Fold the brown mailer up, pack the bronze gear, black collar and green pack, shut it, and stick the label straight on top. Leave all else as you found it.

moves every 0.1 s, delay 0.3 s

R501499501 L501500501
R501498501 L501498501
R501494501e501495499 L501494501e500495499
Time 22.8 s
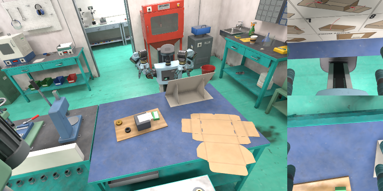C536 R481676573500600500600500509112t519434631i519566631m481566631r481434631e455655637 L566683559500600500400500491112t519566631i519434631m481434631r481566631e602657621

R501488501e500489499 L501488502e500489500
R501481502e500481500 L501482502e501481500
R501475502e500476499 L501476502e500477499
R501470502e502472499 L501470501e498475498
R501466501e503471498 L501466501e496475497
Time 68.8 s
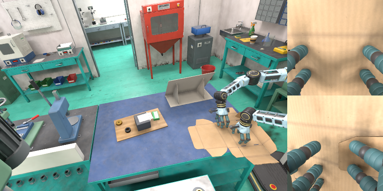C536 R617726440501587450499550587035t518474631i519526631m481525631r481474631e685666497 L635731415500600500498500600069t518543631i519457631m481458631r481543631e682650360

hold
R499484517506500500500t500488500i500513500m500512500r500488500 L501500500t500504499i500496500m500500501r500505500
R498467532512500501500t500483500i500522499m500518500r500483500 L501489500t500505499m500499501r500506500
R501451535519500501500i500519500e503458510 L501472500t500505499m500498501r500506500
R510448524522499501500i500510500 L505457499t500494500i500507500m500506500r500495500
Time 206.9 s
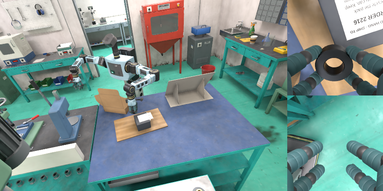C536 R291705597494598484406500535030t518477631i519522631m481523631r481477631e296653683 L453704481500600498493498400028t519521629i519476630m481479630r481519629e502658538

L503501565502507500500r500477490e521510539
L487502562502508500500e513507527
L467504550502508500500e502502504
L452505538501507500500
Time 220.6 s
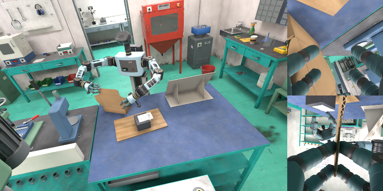C536 R379670519589531467531511594000t518497630i519509630m481506631r481493631e328650614 L434692486424564510457461419040t518528631i519472631m481472631r481528631e511663550

R506522522433500520500t500515491i500473484m500473482 L496498531499515494500
R504528517431500520500 L492499528499513495500m500498500
R502533511431500520500 L487499524499510496500
R501534504432500520500t500517490 L483500519500507497500m500495501
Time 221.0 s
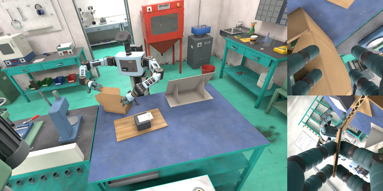C536 R382672526584522451524567571000t518497629i519510629m481505630r481492631e320654626 L433692496430569519443462427040t518528631i519472631m481474631r481528631e511663550

R499534497435501519500e512559500 L479500513m500493501
R498529495447501515500t500519489i500477486r500528482e514547495 L481500508m500492501
R498520495466501509500 Lm500494501
R499507499494501501500t500511495i500489494m500485492r500515492 L501500499
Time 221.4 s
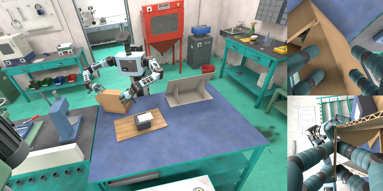C536 R383680530581501442500600501000t518494630i519507629m481505630r481493630e317671635 L430692503436572526433465434040t518528631i519472631m481476630r481528631e511662550

R500494503524501493500t500501500i500501500m500499500r500499500 L516499494
R499484506546500487500t500499500i500503500m500502500r500498500 L530493488m500500501
R496477506558500483500t500497499i500505500m500504499r500496500 L540481483m500501500
R487475506557500484500t500491499i500512501m500512499r500490500 L537473489497499507500t500498500i500502500m500502500r500497500
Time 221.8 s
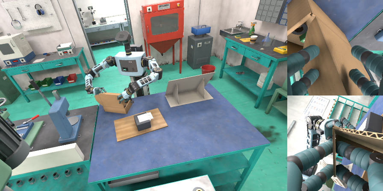C536 R382685529582490443489594468000t518492631i519506629m481506631r481493630e321682634 L427692504437572527433465435040t518528631i519472631m481469631r481528631e509661549

R474476508550501486500t500482499i500519502m500520500r500480499 L523471503493497519500t500495499i500508499m500508498r500492498
R462479510541501489500t500482500i500516502r500478499 L509474518488495530500t500491498i500513497m500513497r500486497
R455481512533500491500t500489500r500488499e497475509 L502474527486493536500t500501500i500499500m500503500r500501500
R454485501529501496500t500497500r500497500 L500474530486493538500t500503501
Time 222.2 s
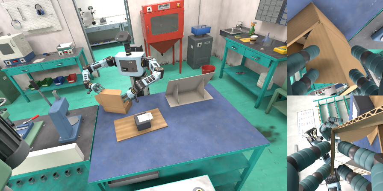C536 R380678530582508443509596527012t518485630i519514629m481513630r481485631e317669636 L438687499434570525435462435038t518527631i519473631m481469631r481527631e512660550

R457490481529503503500 L499475529486493539500
R461497461530505510500i500502500 L489481525489494533500t500501501i500498501m500499501r500503501
R463501449532507515500i500501500 L471490519493496521500
R469511450531508516500 L458498513t500495500i500504500m500505500r500495500
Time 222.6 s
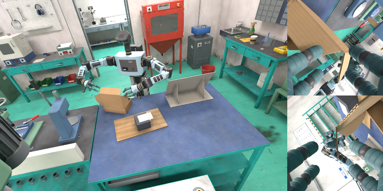C536 R365672533582521447519577561039t518471631i519526631m481528631r481470630e316659639 L438677507410541512461431439034t518526631i519475630m481475631r481524631e532666559

R477525456530508516500r500501500 L454502510t500494500i500505500m500506500
R491540470523506513500 L463503508t500494500i500505500m500506500r500495500
R509550485514504509500 L476502506500500501500t500494500i500505500m500506500r500495500
R517545497 L488501504t500494500i500505500m500506500r500495500
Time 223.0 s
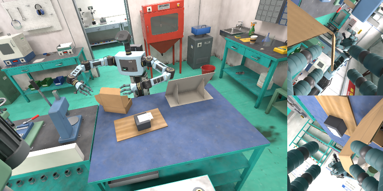C536 R352675518574550455515552584040t518472631i519527631m481528631r481472631e323651621 L429674513402520505481420443032t518524631i519476631m481476631r481524631e538672564

R515529502e501506497 Lt500494500i500505500m500506500r500495500
L498499502t500494500i500505500m500506500r500495500e498498497
Lt500494500i500505500m500506500r500495500e499498498
R501500501 Lt500494500i500505500m500506500r500495500
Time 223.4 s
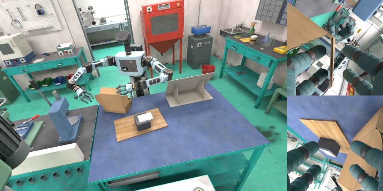C536 R354690512567563462515539591040t518472631i519527631m481528631r481472631e331652609 L421674515402519505482420443019t518516631i519482631m481483631r481518631e533674561

Lt500494500i500505500m500506500r500495500
Lt500494500i500505500m500506500r500495500
Li500505500m500506499r500495500
Lt500499499i500505500m500501499r500495500
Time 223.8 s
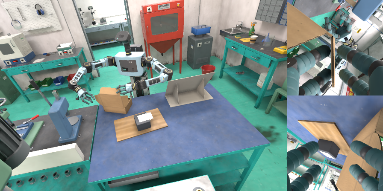C536 R354692512567563462515539591040t518472631i519527631m481528631r481472631e331652609 L421674515402518505482420443006t518509632i519487631m481490632r481513631e533673561

Lt500497499i500501500m500503499r500499500
Lt500490495i500512494m500514493r500488494
Lt500482491i500523487m500525486r500477487
Lt500478487i500530480m500532479r500470480
hold
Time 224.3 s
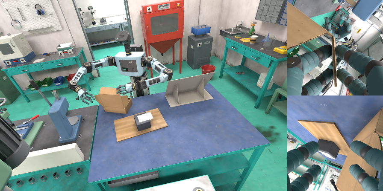C536 R354692512567563462515539591040t518472631i519527631m481528631r481472631e331652609 L421674515402519505482420443000t518507632i519490632m481492632r481509632e533673561

Li500529481r500472481
Lm500530480
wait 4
L501500500
hold
hold
hold
R507502506501495502500
R512503511502490503500
R517502518502486505500
R518500523502484506500
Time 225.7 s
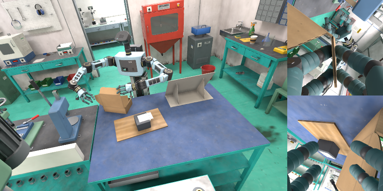C536 R354692512567563462515539591040t518472631i519527631m481528631r481472631e331652609 L420674515402519505482420443000t518505631i519492631m481494631r481507630e533673561

R519498525502484506500
R521498524502485506500
R523497519502488505500m500502501
R525498513501491503500
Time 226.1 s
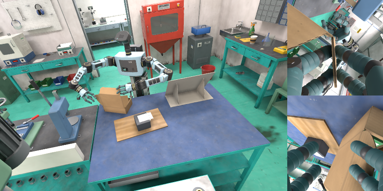C536 R359693517569567472501538593040t518472631i519527631m481527631r481472631e332651609 L420674514402519505482420443000t518505631i519492631m481494631r481507630e533673561

R526499505m500503501
R524499499m500504501 L501500501t500484491i500523487m500523486r500478487
R517500497 Lt500495497i500508496m500508496r500492496
Rm500503501 L503500502500499500500t500501500i500499500m500499500r500501500
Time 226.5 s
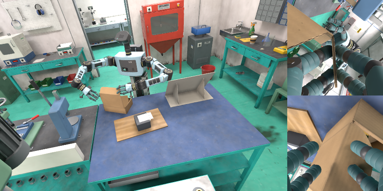C536 R366692523568572483485535592040t518472631i519527631m481526631r481472631e332649609 L421674515402518506482420443000t518505631i519492631m481494631r481507630e533673561

L510499501t500503500i500497500m500497500r500503500
L519498499t500504500i500495500m500495500r500504500
Rm500499500 L536497495t500516499i500482500m500483499r500517500
R502499501 L547497490501500498500t500521499i500481500m500479499r500519500
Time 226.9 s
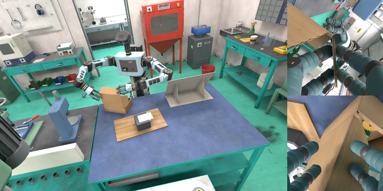C536 R371692523568572485483535592040t518472631i519527631m481529631r481472631e333648608 L421674515402518506482420443000t518506631i519491631m481493631r481508631e533673561

Rm500497499 L546503479505502488500t500517500i500487500m500484500r500514500
L537510468509504477500t500508500r500507500
Rm500496499 L524519463513507467500
Rm500496500 L514526466515507461500
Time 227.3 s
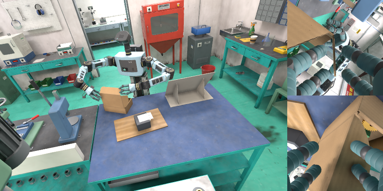C536 R372692523568572485483535592040t518472631i519527631m481531632r481472631e333648608 L430674513402519505482420443026t518520631i519478631m481480631r481521631e538673565

Rm500495500 L500533480515507459500
Rm500495500 L488537495514506461500
L479531507509504472500
Rm500495499 L476521512505502484500
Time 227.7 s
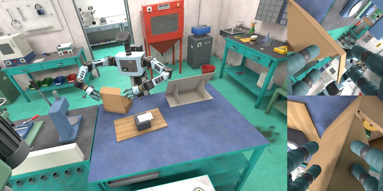C536 R372692523568572485483535592040t518472631i519527631m481530631r481472631e333648608 L440680501413546515456436437039t518528631i519472631m481472631r481527631e529667557

L476510513
Rm500495499 L477504512
L477501510
L479500508
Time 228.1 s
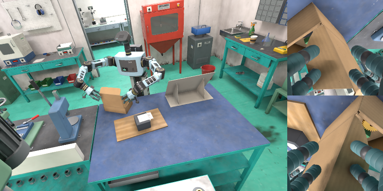C536 R371692523568572485483535592040t518472631i519527631m481529631r481472631e333648608 L435691501435571526434464434039t518528631i519472631m481472631r481528631e514662551

L484499505m500501500
Lm500502500
hold
Lm500503500
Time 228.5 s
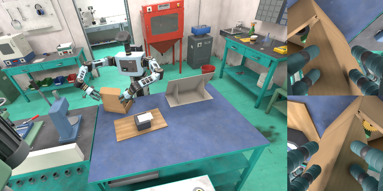C536 R372692523568572485483535592040t518472631i519527631m481528631r481472631e333648608 L428692505436572527433465434039t518528631i519472631m481471631r481528631e511662550

Rm500496500
Lm500504499
R502500506498501501500 L501501505497500501500
R505503515493503503500 L504503511493502502500
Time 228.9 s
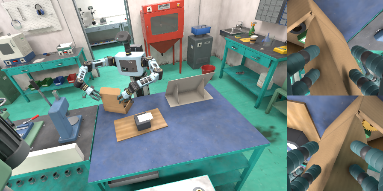C536 R372692523568572485483535592040t518472631i519527631m481528631r481472631e333648608 L426692505436572527433465434039t518528631i519472631m481470631r481528631e510662550

R508506523489504504500 L506506517489503503500m500504500
R509508527488503503500 L507508521488502503500m500503500
R508510525488501503500m500499500 L507511522487501504500
R507512523487500503500m500501500 L506513522487500504500
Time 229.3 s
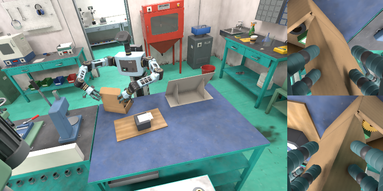C536 R372693524567572483483537591040t518472631i519527631m481525631r481472631e331648610 L426693506436572525433463436039t518528631i519472631m481472631r481528631e512662550

R507514521487500504500 L506514521487500504500m500501500
R507516521487500504500m500502500 L506515521488500504500e526504515
R506517520488500504500m500502500r500502500 L506517520488500504500m500500501e525504516
R506519519487499504500m500502500e491503519 L505519519487501504500m500499500e523505516
